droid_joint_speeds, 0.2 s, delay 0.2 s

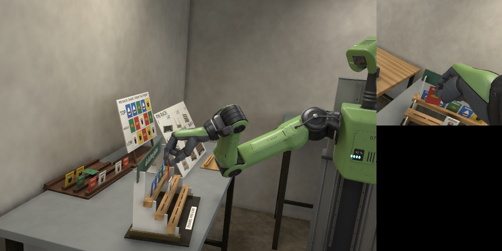R joints 37 50 110 -110 61, 517 -519 219, 32 -27 -91, 22 -91 35, 0, tips 20 50 120, 21 61 126, 5 35 76, -9 33 67. Torso joints 567. Base. Camera 1330 -114 552, -89 -39 -23, -42 91 7

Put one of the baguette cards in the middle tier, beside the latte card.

[-0.11, 0.04, 0.02, 0.01, 0.12, 1.00, 0.000, 0.000, 0.000, 0.000, 0.000, 0.000, 0.000, 0.000, 0.000, 0.000, 0.000, 0.000, -0.001, 0.000, 0.000, 0.00]
